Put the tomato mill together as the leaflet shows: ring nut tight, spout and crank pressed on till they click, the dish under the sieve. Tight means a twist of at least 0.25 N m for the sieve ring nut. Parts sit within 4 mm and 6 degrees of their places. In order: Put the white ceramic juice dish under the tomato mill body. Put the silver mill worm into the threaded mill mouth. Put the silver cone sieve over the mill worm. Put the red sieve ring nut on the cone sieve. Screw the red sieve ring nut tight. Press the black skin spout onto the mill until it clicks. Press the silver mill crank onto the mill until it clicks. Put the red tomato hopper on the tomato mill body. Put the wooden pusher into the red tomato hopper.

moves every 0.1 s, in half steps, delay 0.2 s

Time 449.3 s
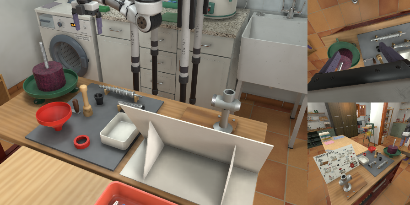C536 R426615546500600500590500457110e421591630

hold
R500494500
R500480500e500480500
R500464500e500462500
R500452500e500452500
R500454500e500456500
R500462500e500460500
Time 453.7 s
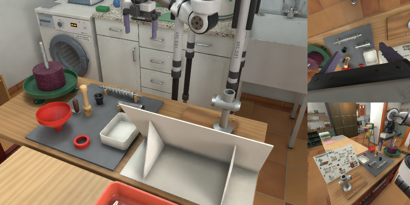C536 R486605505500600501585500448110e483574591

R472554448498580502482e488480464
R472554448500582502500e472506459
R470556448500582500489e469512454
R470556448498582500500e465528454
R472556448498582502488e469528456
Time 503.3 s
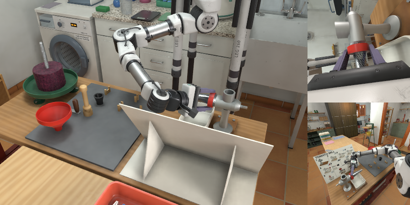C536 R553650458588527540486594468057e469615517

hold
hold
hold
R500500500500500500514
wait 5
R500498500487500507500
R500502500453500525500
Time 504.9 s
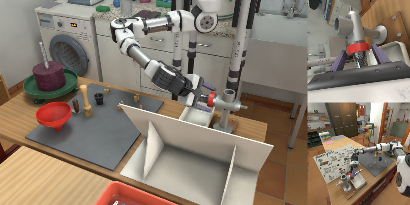C536 R553651458580556523470570435071e466604527

R500498498455500521460
R500498498485500506460
R498500498
R498502500500500498460
R500502502502500498490
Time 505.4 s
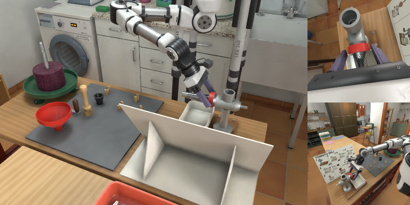C536 R553651457557579476457503410061e465593542

R500502502515500494490
R500502504549500477490
R502502504583500461500
R502500504602500453500
R502500504604500451500
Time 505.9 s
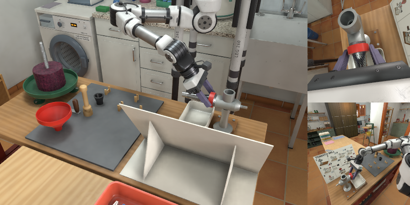C536 R553651457563577487458519411057e465596538

R502498504600500453500
R500498502583500463514
R500500502547498479500
hold
hold
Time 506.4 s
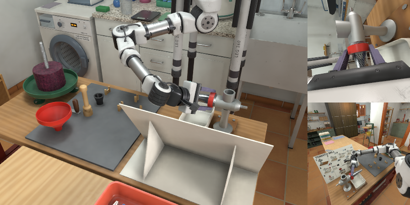C536 R553650458587532538483591462057e469613518

hold
hold
R500500500485500506500
R500502500453500523500
R500502500421502539500
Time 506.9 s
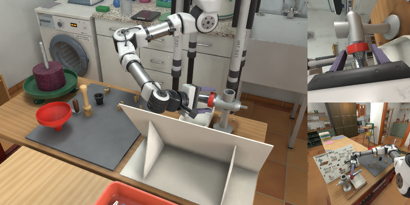C536 R553650458587527541486594468071e469615516

R498502498400502549500e477416580
R496502496394500550500
R496502496400500549500
R498498496419500539460
R500498498455500521460
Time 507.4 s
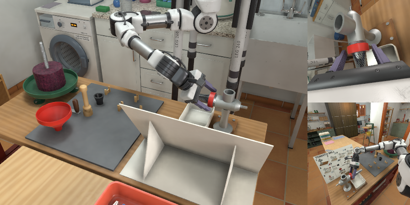C536 R553651458570571505462544419071e465599531

R500500498485500504460
hold
R498500500500500500460
R500500502500500500490
R500500502515500494490
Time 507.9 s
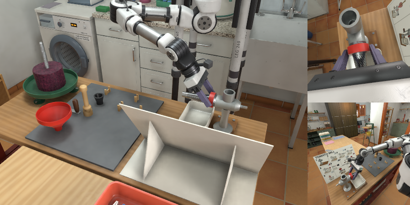C536 R553651457557578476458504409058e465591542

R500500504549500477490
R500500504581500463500
R502500504600500453500
R502498504604500451500
R502498504602500453500
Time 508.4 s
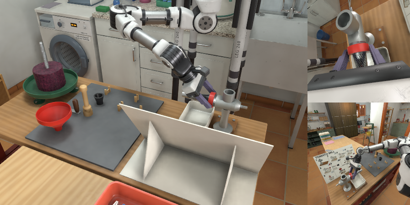C536 R553651458569573500461537416058e465597533

R500498502583500463513
R500500502544500481500
R498500500
R498500500502500500500
R500500500
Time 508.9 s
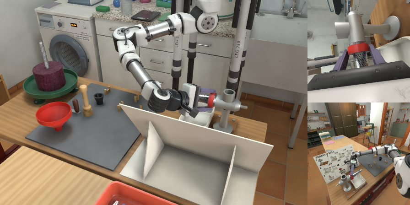C536 R554650458587527540486594468058e469614516

hold
R500502500485500508500
R500502500451502525500
R500504500419502539500
R498504500400500547500
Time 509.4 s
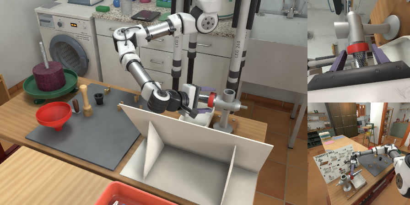C536 R553650458587529540485593465071e469613516

R496502496396500551500
R497500494400500549500
R498498496419500539460
R500498500455500521460
R500500500485500506460
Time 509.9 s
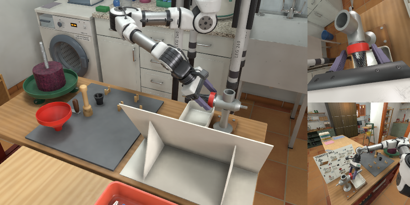C536 R553651457564576492459525413071e465595536

R498502498
hold
R500500500500500500490
R500502502513500493490
R500502502549500477490
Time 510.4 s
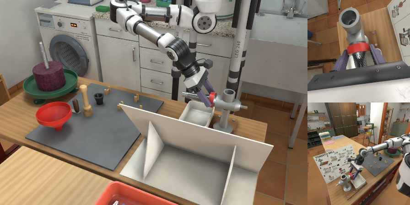C536 R553651457557579476458504410058e465591542

R502500504583500461500
R502500504600500451500
R502498504604500451500
R502498502600500453500
R502498502581500463513
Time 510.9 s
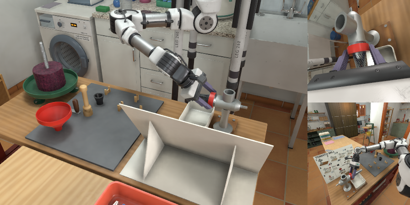C536 R553651458572569507463547420058e466601528

R500498500545500479500
R500500500515500494500
hold
hold
hold
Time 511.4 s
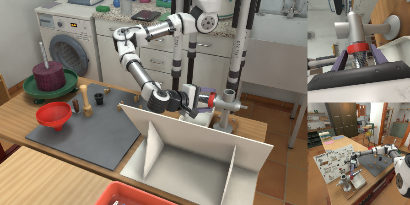C536 R553650458588526540486594468071e469614516

R500500500485500506500
R500502500451500523500e487454529
R498504498419502539500
R498504498402502549500
R496502498396500551500
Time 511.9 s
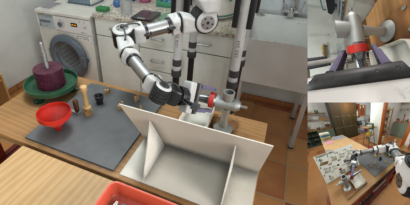C536 R554651458584544533477582449071e468610518

R496500496400500549500
R498500496419500539460
R500498498455500521460
R500500500485500506460
hold
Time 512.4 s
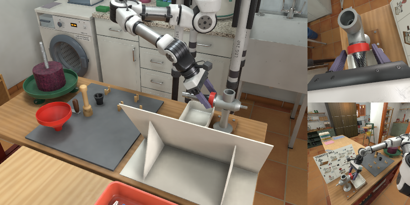C536 R553651457557579478458506410071e465590539

hold
hold
hold
R498500500500500500460
R500500502500500500490
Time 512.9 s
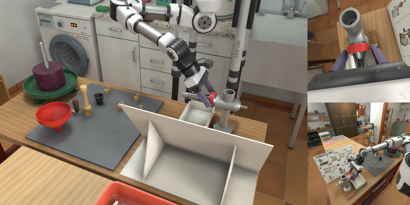C536 R553651457557579476457503410059e465589541

R500500500500500500490
R500500502515500494490
R500502502549500477500
R502500504581500461500
R502500504600500451500
R502498504604500449500
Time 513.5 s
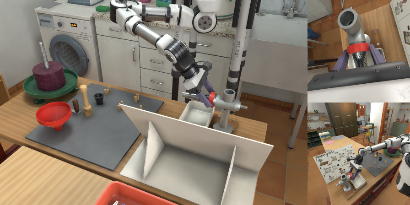C536 R553651457562577488458519411058e465592537

R502498502600500453500
R500498500581500463500
R500498500545500479500
hold
hold
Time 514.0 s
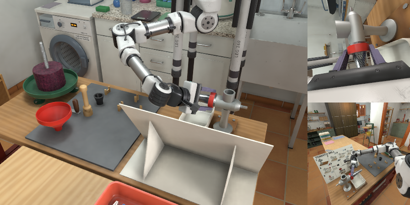C536 R554650458587532539483591463058e469611517

R498500500500500500513
hold
hold
hold
hold
hold
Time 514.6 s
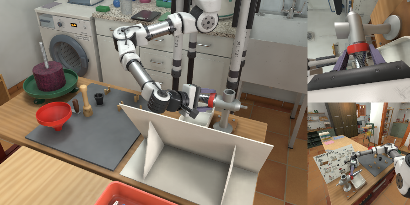C536 R554650458587527541486594468065e469613516

R500500500498500502500
R502502500470500515500
R502504500434500533500
R500504500406500546500
R496502498396502551500e480414588
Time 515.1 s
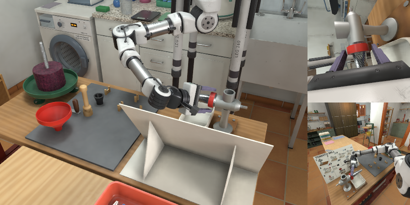C536 R554651458585538536480587456071e469611517

R496502496396502549500
R496500496404500546460
R498498498436500529460
R500496498475500511460
R500500498496500502460
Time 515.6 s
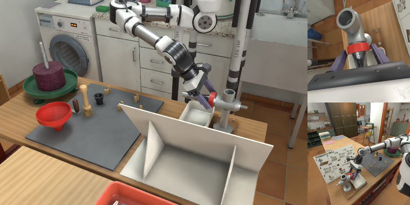C536 R553651457559579481458509410070e465591538

R502502500500500500490
R500502500500500500490
R500502500504500498490
R500502502532500485500
R502502502568500467500
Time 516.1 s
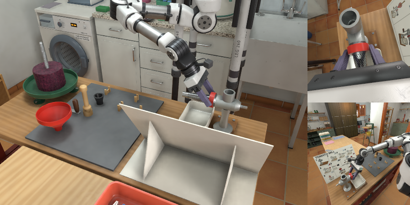C536 R553651457557579476457503410057e465588541

R504502504594500456500
R504500504604500451500
R504498504602500451500
R504498502596500454515
R502498502564500469500
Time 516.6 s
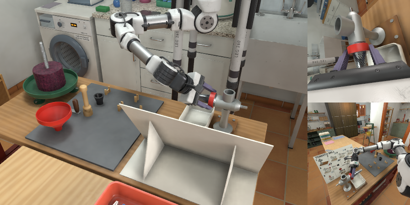C536 R553650458580555525471572437057e466601525

R502500500528500487500
hold
R500500500498500502500
R498502500470500515500
R498504498434500531500
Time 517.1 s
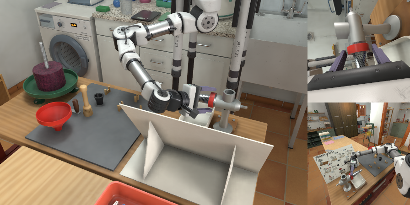C536 R554650458587527540485594468072e469612516

R500502498406500544500e478420568
R498502498396500551500
R496502498398500551500
R496500496404500546460
R498498498436500529460
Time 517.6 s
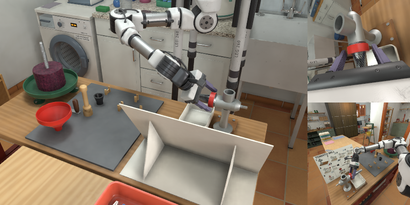C536 R554651458570571505462544419072e466598528

R500498498473500511460
hold
hold
R500500502500500500460
R500500502502500500490
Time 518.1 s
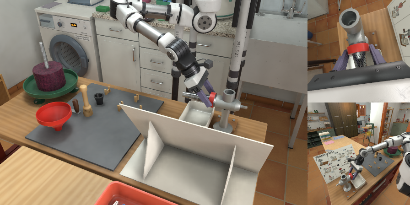C536 R553651457557578476458504409058e465587541

R500502502532500487490
R500500504568500469490
R502500504594500454500
R502500504604502449500
R504498504602500451500
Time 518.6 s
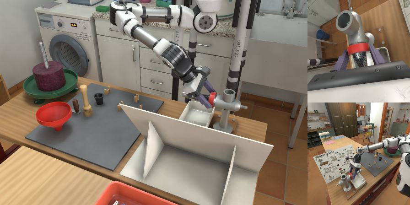C536 R553651457565576494459528413057e465591535

R502498504595500456514
R502498502564500471500
R500500502528500487500
hold
hold
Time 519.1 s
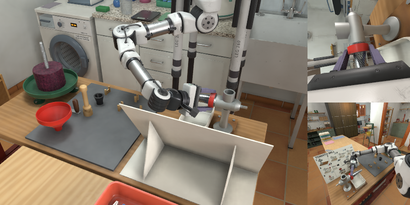C536 R554650458587527540486594468057e469611516

hold
R500500498498500502500
R500502500470500515500
R500504500434500533500
R498502500406500546500
R498502498396500551500
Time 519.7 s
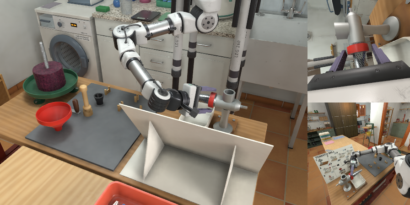C536 R554650458586533538482591461071e469610516

R496502496398500549500e489412593
R497500494406500546460
R498498498436500529460
R500498500473500511460
R498500498494502501460
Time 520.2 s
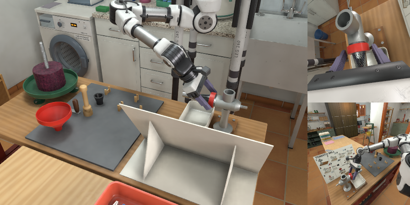C536 R553651457561578486458517411071e465588537

R500502502502500500490
R500502502502500500490
R500502502504500498490
R500504502532500485500
R502504504568500467500
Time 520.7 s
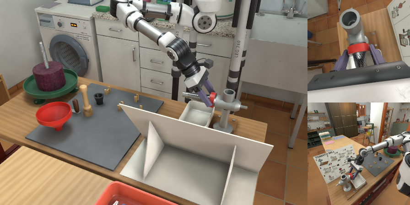C536 R553651457557579476458503410058e466585541

R502502504594500456500
R504502504604500451500
R504500504604500451500
R504498504598500455513
R502500502566500469500
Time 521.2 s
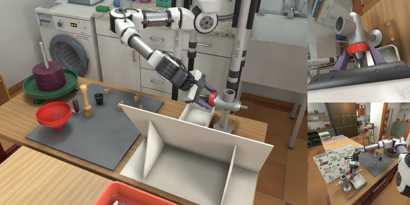C536 R554650458578560519468564430058e466599525

hold
hold
hold
hold
R500498500498500502500
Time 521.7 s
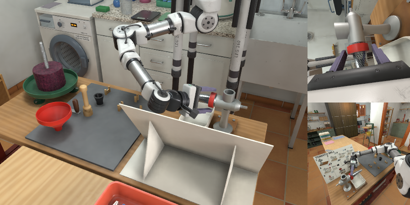C536 R554650458588527540486594468071e469611515

R500500500470500515500
R498502500434500531500
R498504500408500544500
R498504498398500551500e482410587
R496502496398500551500
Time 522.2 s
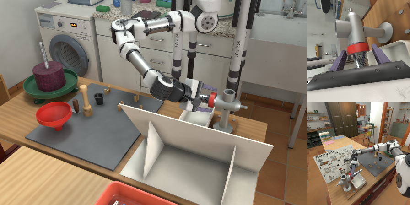C536 R554651458582550528473577442071e468606519

R496500496404500546460
R498498498436500529460
R500498500473500511460
hold
R500502498500500500460
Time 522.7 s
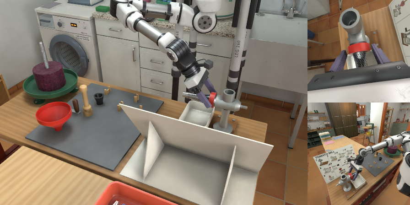C536 R554651457557579477458504409070e466585540

R500502500502500500490
R500502500504500498490
R500502502532500485490
R502502502566500469500
R504502504594500456500
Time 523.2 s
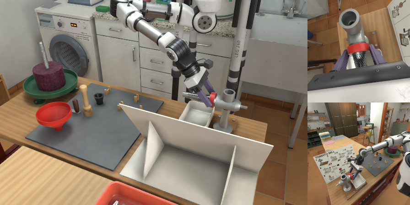C536 R553651457558578478457506410058e466585540

R504500504604500451500
R504500504604500451500
R504498502596500454500
R502498502564500471500
R502500500526500487500
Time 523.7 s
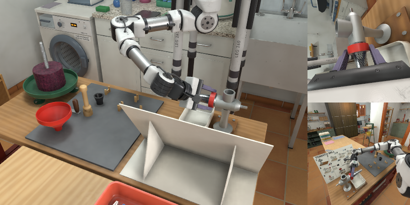C536 R554650458584542533477584451058e467603520

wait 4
R500500500
hold
hold
hold
R500500500500500500513
hold
hold
hold
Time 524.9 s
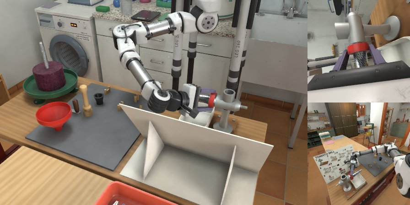C536 R554650458588527540486594468058e469610515

hold
hold
R500498500492500503500
R500500500460500520500
R500504500426500536500
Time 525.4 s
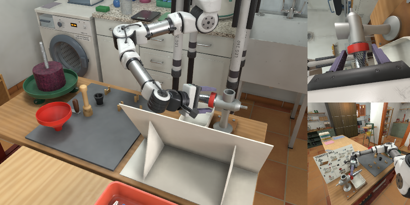C536 R554650458588527540486593468071e469610515

R500506500404500548500
R498506498396500551500
R496504496398500549500
R496500496413502542460
R498498498449502524460e505442549
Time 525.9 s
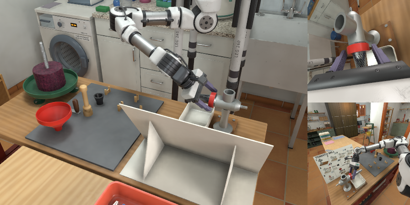C536 R554651458569573501461538416071e465596529

R500498498481500508460
R500500498498500500460
R502502500500500500460
R502502500500500500490
R500502500509500495490
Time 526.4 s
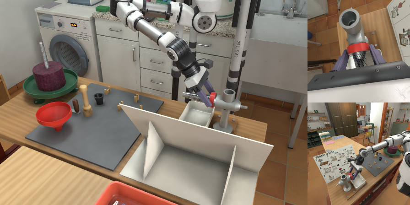C536 R553651457557579476457503410058e466584540

R500502502542500481490
R502502504576500464500
R504500504598500453500
R504498504604500449500
R504498502602500451500
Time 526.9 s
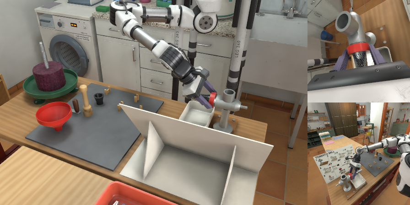C536 R554651457570571504461543418058e465591533

R502496502587500458513
R500498500551500476500
R500498500519500492500
R500500500502500498500
hold
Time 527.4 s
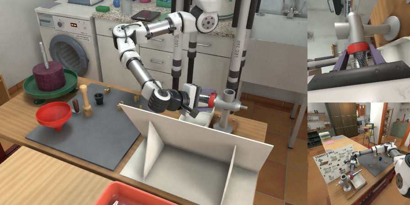C536 R554650458587527540486594468065e469610515

hold
R500500500491500505500
R500502500460500520500
R500504500426500536500
R498504498402500547500e479412576
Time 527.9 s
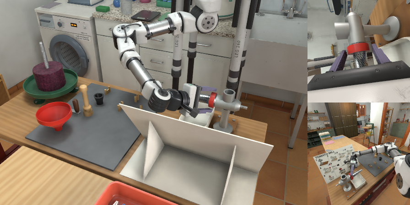C536 R554650458587531539484592464071e469610515

R496504496396502551500
R496502496398502549500
R498500498413500542460
R500498498447500524460
R500498498481500508460
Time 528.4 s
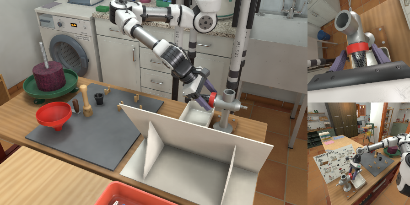C536 R554651457563577488458520412071e465590534

hold
R500500500500500500460
R500502500500500500490
R500502502508500497490
R500502502542500481490
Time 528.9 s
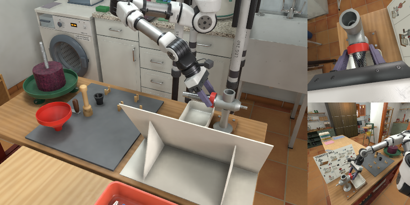C536 R554651457557579476457503410057e466583540

R502502504576500464500
R502500504598500453500
R502498504604500449500
R502498504602500451500
R502496502587498460514
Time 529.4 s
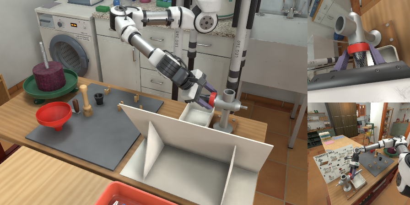C536 R554651458577562517466561428057e466595528

R500498500551498476500
R500500500519500490500
hold
hold
R500500500
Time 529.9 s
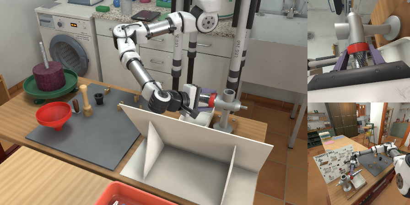C536 R554650458587526541486594469064e469610514

R500500500491500505500
R500502500460500520500
R500504500424500536500e482430552
R498504500402500547500
R496502498396502551500
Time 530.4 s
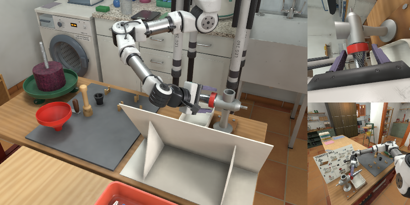C536 R554650458586536537481589458071e469607516

R497502494398502549500
R498500496413500542460
R500498498447500524460
R500498500481500508460
hold
